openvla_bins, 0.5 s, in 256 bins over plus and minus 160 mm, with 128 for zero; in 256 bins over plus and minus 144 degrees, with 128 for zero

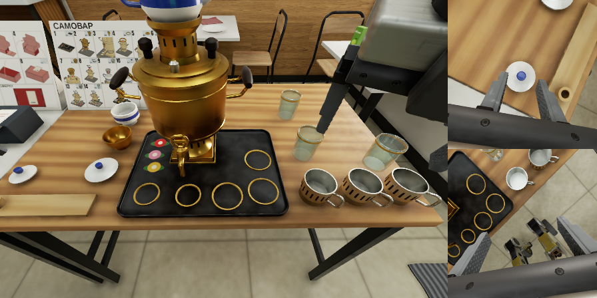R 164 -12 205, 13 51 85, 85 38 -36, 98. L -564 22 477, 48 50 72, 27 69 -67, 42. Base. Head 0 46. Camera 440, 0 -69 -72

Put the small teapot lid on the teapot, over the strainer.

128 128 128 128 128 128 228 132 136 137 128 128 128 98 128 128 128 128 128
